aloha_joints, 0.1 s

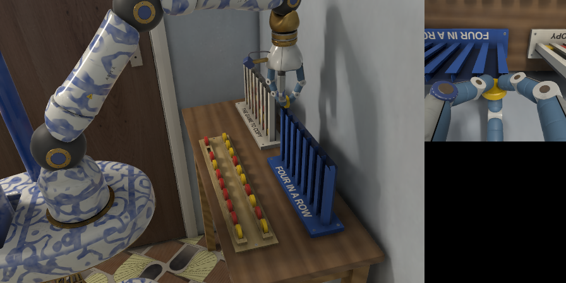R joints -6 35 6 68 -3 77 -49, 602 91 976, 1 0 -100, 50 87 0, 9, tips 0 -10 146, 10 6 145, -14 8 146. Torso joints 450. Base. Camera 287 -728 1425, 12 83 -54, 98 -20 -9
[-0.108, 0.616, 0.099, 1.185, -0.060, 1.336, -0.849, 0.07, 0.000, -0.010, 0.146, 0.010, 0.006, 0.145, -0.014, 0.008, 0.146, 0.450, 0.000, 0.000, 0.000]

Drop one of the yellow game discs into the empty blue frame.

[-0.108, 0.615, 0.099, 1.186, -0.060, 1.334, -0.849, 0.00, 0.000, -0.009, 0.145, 0.008, 0.008, 0.145, -0.005, 0.002, 0.141, 0.450, 0.000, 0.000, 0.000]
